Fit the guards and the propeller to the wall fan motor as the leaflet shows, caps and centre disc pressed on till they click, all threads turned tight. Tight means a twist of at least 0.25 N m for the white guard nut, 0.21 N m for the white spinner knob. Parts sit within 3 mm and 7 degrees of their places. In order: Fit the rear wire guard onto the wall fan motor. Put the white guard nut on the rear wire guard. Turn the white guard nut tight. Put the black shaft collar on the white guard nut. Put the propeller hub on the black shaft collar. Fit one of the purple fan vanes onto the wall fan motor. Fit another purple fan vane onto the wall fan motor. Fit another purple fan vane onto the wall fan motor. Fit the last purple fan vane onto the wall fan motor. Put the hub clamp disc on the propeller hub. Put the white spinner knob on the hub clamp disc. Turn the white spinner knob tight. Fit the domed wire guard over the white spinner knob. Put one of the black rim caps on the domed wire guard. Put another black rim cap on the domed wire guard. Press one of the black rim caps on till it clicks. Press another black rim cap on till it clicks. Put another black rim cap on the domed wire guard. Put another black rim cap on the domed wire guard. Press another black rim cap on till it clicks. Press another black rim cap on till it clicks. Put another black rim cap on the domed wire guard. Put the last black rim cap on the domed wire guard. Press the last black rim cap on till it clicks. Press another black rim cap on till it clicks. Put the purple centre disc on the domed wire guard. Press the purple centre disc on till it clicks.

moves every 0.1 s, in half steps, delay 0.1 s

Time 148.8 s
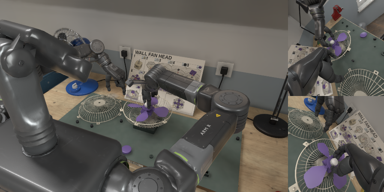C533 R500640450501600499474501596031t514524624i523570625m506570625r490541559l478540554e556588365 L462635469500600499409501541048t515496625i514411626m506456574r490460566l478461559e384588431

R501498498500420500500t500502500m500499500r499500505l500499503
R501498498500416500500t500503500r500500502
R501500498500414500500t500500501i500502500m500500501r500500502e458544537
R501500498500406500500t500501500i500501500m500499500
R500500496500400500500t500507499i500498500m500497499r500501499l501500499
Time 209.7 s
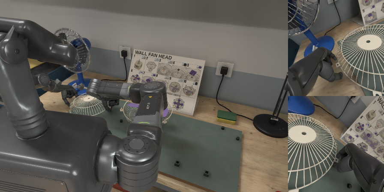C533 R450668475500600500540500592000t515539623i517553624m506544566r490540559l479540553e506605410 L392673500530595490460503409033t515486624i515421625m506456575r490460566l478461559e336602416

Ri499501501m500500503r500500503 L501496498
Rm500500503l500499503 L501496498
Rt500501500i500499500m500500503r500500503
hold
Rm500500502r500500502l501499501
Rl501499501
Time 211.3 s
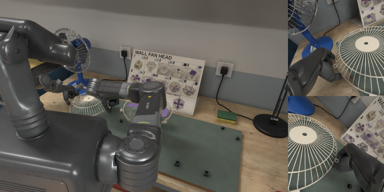C533 R449668475500600499540500592000t515537624i516555626m506544572r491541565l479539558e505605410 L395673499531594490460503408033t514486624i515420625m506456575r490460566l478461559e336603417

R499478497 L504478495500500500500
R499476497 L504476495
R499480497 L504480495t501500501
Li500501500
hold
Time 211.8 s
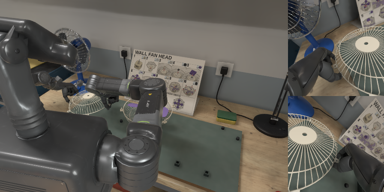C533 R449663475500600500540500592000t515537624i516555626m506544572r491541565l479539558e506602410 L394668499531594490460503408033t514486625i515420625m506456575r490460566l478461559e335600416

L504496497t502499500
hold
R501486498 L506486496i501500500
R502468496 L506468496
R509452491500502500500 L514450494500502500500
R520442481500504500500 L529442490500506500500t503499499i501501500e505470504
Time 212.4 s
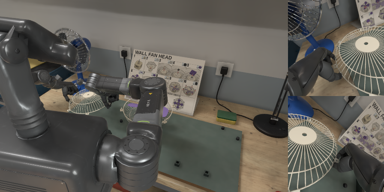C533 R449660475500600499540500591000t515537624i516555626m506544572r491541565l479539558e506600410 L395666499531594490460503408033t514486625i515420625m506456575r490460566l478461559e335599416

R534442472499506502500 L545440484500508500500e511468510
R544448468499508502500 L558446481500510500500e516472512
R549452464500510500500 L565450480500510500500
R552458461500510500500e545472486 L568458479500510500500
R550460460499510502500e549472481 L569460478500512500500t502499501
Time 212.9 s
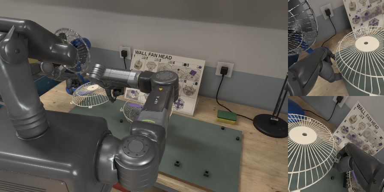C533 R459647468500600500547500588000t515537624i516555626m506544572r491541565l479539558e517593408 L406652496531594488454503411033t515486624i515421625m506456575r490460566l478461559e337591417

R553464459500512500500 L571462477500514500500
R553466459498512499500 L572464479500512500500
R552470456497512501500 L573470478499512502500
R554470457499512502500 L575468478500514500500
R555472455500512500500 L576470477500514500500
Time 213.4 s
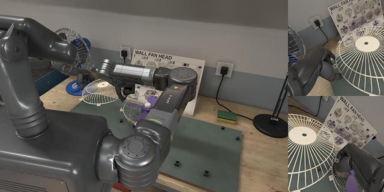C533 R473638458499600499556501583000t515537624i516556626m506544572r491541565l479539558e530588402 L424644491528595484445503417033t515486625i515421625m506456575r490460566l478461559e344586422

R555472455498512499500e540482473 L577472475500514500500i501501501
R554474457498514499500e544482468 L577472475500514500500e547484518
R554476457500514500500e542486467 L577476475500514500500e551484518
R553476459500512500500e542476463 L578476476500514500500
R556478458500512500500e540468459 L578478476500514500500
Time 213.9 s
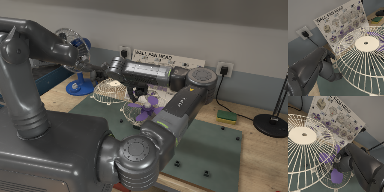C533 R488632447499600500566501575000t515537624i516555626m506544572r491541565l479539558e543584393 L443637486526595481434502424033t515486625i515420626m506456575r490460566l478461559e356583426

R556482458497512501500e541478457 L579480474500514500500i501502499
R554484457497512501500e539484457 L577484473500512500500
R556486458500512500500e537476451 L578486471500512500500
R556490458500510500500e539480448 L578486471500512500500
R555494460500510500500 L577492470500512500500t502498499
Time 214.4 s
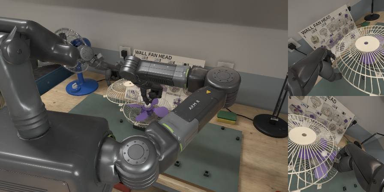C533 R505628435499600500575501566000t515537624i516555626m506544572r491541565l479539558e557577378 L465633479522595477425502434033t515486625i515421625m506456575r490460566l478461559e373581430

R554502462498510499500 L575502469499510497500
R553514463498508499500 L572516470499508497500
R540526473500506500500 L556526476500508500500
R521534484 L532534484
R503528493 L512528493
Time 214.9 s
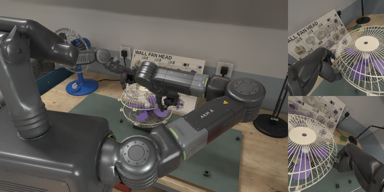C533 R518631426498600500580502560000t515538624i516555626m506544572r491541565l479539558e564580368 L482636474520595475420501439032t515486624i515421625m506456575r490460566l478461559e385584432

R496512498 L503512495
hold
R496498498500500500500 Lt502499501
R496498498 L501498494
L500500496501502498500
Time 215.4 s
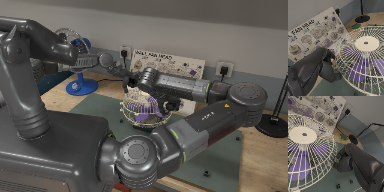C533 R519635425498600499580502560000t515538624i516556626m506544572r491541565l479539558e565582367 L483640473520595475420501440032t515486624i515421625m506456575r490460566l478461559e386586432

R494500499501500498500 L500502496
R491502500502502496500 L497504496502502496500t502498500
R490502497 L497504496502502496500
R492504498502500496500 L498506495
R495506497 L500508496i500501501e503500499
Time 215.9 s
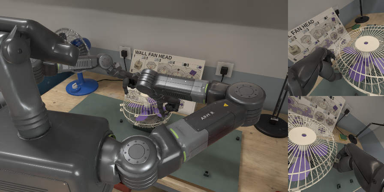C533 R519636425500600500581500559000t515537624i516556626m506544572r491541565l479539558e565583368 L483641473522595476420503441033t515486625i515421625m506456575r490460566l478461559e386588432

R496510498 L500510496
R496512500 L500510496
R496510500 L500508496
hold
Lt501498500
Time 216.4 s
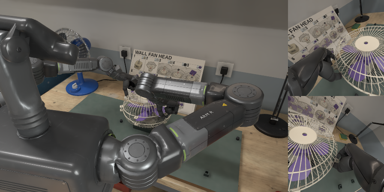C533 R519639425501600500581499559000t515538624i516556626m506544572r491541565l479539558e564584369 L483644473522595476420504441032t515486625i515421626m506456575r490460566l478461559e386589432

hold
Li501501499
hold
R496494500 L498502495499500497500
R496492500499498497500
L497502496499500497500
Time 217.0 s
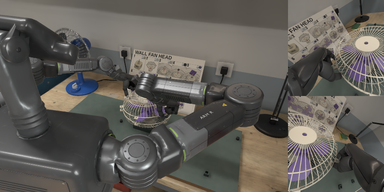C533 R519639425501600500581499559000t515537624i516556626m506544572r491541565l479539558e564584369 L483644473522594476420504441032t515486625i515421625m506456575r490460566l478461559e386589432

hold
L496504500
R496496500500500500500 L495504502
L495504502t500499499
L494502504501500498500t499499499
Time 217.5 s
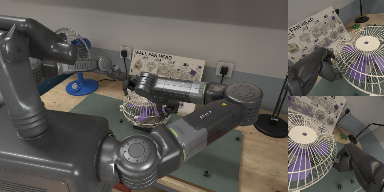C533 R518639425502600500581499559000t515537624i516556626m506544572r491541565l479539558e564583369 L483644474523594475420504441032t517485625i515421625m506456575r490460566l478461559e385590432

L493502505
L493500505i500500501
L491494505t499500500i499499500
L491492505t499501501
L492494503
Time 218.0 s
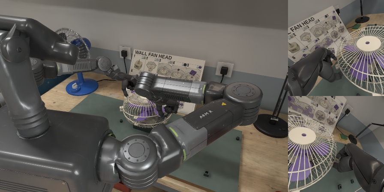C533 R518639425502600500581499559000t515537624i516555626m506544572r491541565l479539558e564583369 L482645475524594475420505441031t516484624i515421626m506456575r490460566l478461559e385591432

hold
hold
hold
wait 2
R494498499 L494498499
hold
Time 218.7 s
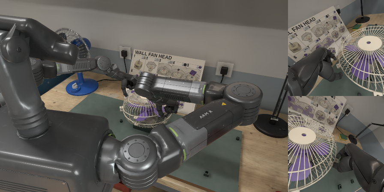C533 R518639425502600500581499559000t515537624i516555626m506544572r491541565l479539558e564583369 L481644476524594475420505441032t515485625i515421625m506456575r490460566l478461559e384591432

L495498497
hold
hold
R498496499
R499498497
R500502496
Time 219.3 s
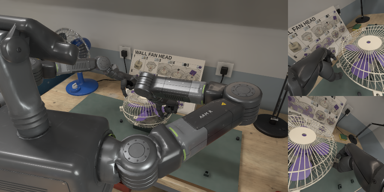C533 R518639425502600500581499559000t515537624i516555626m506544572r491541565l479539558e564583370 L481644476524594475420505441032t515485625i515421625m506456575r490460566l478461559e384591432

R500506496i500499500
R499506497i500499500
R499506497t500499500i500501500
R499504497t500498500i500501500
R499504497t500501500i500500499
